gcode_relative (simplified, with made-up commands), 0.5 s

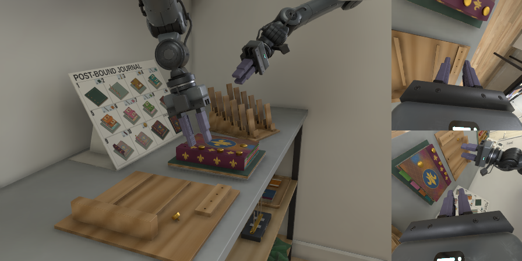R 337 -146 1061, 30 79 -54, 16 52 84, 13. L 346 134 952, -33 1 -94, -94 -11 32, 32. Base. Camera 23 872 1220, 39 -87 -29, -91 -41 -1

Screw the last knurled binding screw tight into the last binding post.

T2 G91 G1 X8.7 Y96.4 Z0.4 A25.4 B3.8 C45.1 S31.5
